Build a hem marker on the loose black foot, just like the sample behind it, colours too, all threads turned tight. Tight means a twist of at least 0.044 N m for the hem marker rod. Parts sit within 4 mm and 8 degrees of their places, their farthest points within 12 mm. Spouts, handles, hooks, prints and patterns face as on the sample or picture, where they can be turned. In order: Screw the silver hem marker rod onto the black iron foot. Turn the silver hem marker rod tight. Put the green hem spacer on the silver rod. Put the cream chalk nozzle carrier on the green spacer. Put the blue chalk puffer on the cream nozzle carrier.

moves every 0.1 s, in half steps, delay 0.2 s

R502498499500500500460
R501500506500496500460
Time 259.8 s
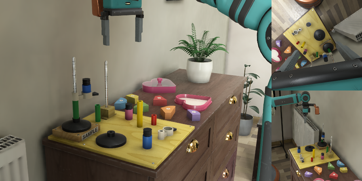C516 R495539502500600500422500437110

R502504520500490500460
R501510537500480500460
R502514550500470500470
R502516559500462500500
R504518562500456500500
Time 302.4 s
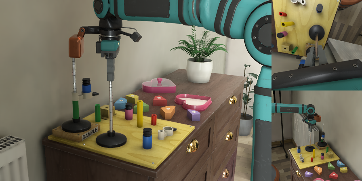C516 R485570510499600500475500403011

R501504497500648500500
R502504499497648499500
R502504499497648499500
R502504499497648499500
R501504497498648501500
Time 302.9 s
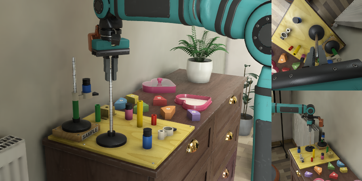C516 R485571510499600501401499483011

R501504497498648501500
R501504497498648501500
R501504497497648502500
R501504497497648502500
R501504497497648502500
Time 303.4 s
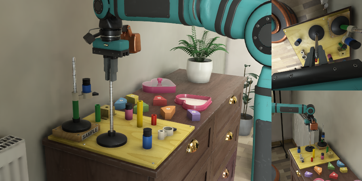C516 R485571510500600501436499577011

R499504498497648502500
R499504498498648501500
R499504498498642501500
R501504497498632501500
R502504499498602501500
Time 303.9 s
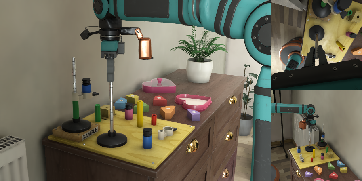C516 R485571510500600500523500597011

R502504499498562501500
hold
hold
hold
hold
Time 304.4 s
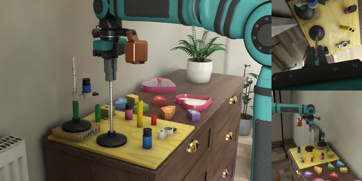C516 R485571510500600500564500577010

R501504497500500500511
hold
hold
hold
R502496499501492502500
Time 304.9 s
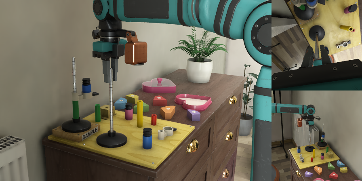C516 R485572510500600500564500577021

R502496499501454502500
R502496499500410500500
R502496499500374500500
R502496499500360500500
R501496497500354500500
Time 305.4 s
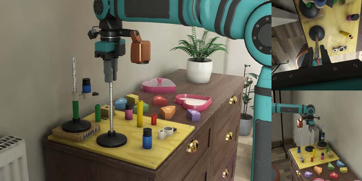C516 R485571510499600500530500595021

R502496496503352501500
R502496496503352501500
R503496498503352501500
R502496499503352501500
R502496499502352499500
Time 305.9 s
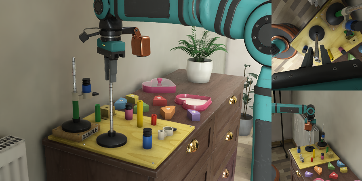C516 R485571509499600500433500575021

R502496499502352499500
R501496497500352500500
R501496497501354502500
R501496497501362502500
R502496499501400502500
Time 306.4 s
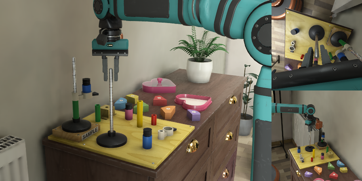C516 R485571509500600500402500480021

R502498499500444500500
R502498499500478500500
hold
hold
hold
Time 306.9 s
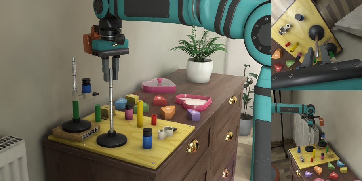C516 R485571509500600500420500439021

R502498499500500500488
hold
hold
hold
R501498497500526500500
R501500497500570500500
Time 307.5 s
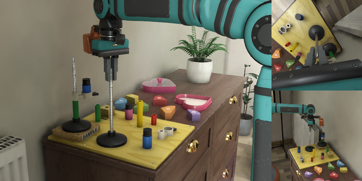C516 R485571510500600500421500439011

R502502499500612500500
R502504499498636501500
R502504499498644501497
R501504497498648501507
R501504497498648501500
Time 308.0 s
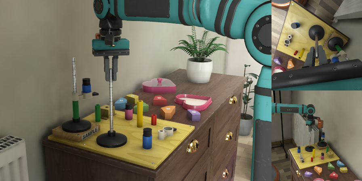C516 R485571510499600500400499494011

R501504497498648501500
R499504498498648501500
R499504498498648501500
R499504498498648501500
R502504499498648501500
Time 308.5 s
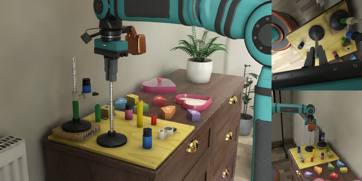C516 R485571509500600500445500583011

R502502499498648501500
R502502499498648501500
R501502497498622501500
R501502497500578500500
hold
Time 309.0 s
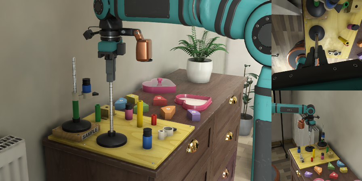C516 R485571510499600500544500590011

R502502499
hold
hold
R502502499500500500511
hold
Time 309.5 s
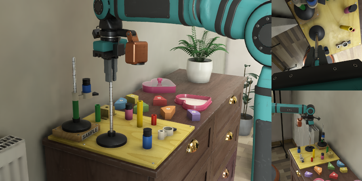C516 R485571509499600500564500577011

hold
hold
R501496497500492500500
R501496497500454500500
R502496499500410500500
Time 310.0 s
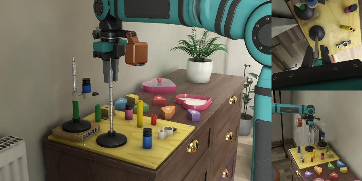C516 R485572509499600500564500577022

R502496499500374500500
R502496499500360500500
R502496499501354502500
R502496499503352501500
R502496499503352501500
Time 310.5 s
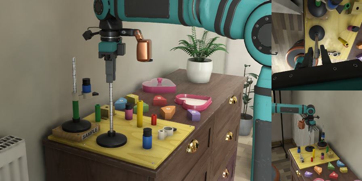C516 R485571510499600499490501599022

R501496497503352501500
R501496497502352499500
R501496497503352501500
R502496499503352501500
R502496499501352502500
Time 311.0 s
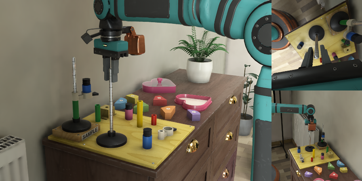C516 R485571509500600500409500541022

R502496499500354500500
R502498499500362500500
R502498499500400500500
R502498499501444502500
R502496499501478502500
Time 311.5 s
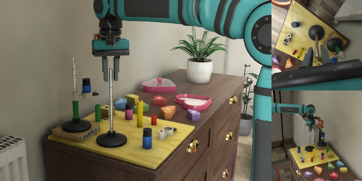C516 R485571510500600500415500448022

hold
hold
R501498497
R501498497500500500487
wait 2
R502498499
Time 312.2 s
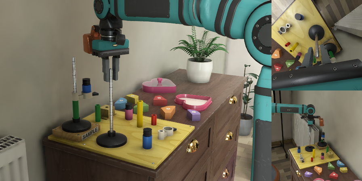C516 R485571509499600500420499439022

hold
hold
R502498499500526500500
R502500499500570500500
R502502499500612500500
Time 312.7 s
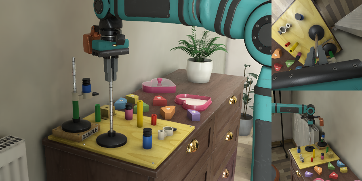C516 R485571510499600500417499445011

R501504497498636501500
R501504497498644501500
R501506497497646499500
R501506497497648499500
R499504498498648501500
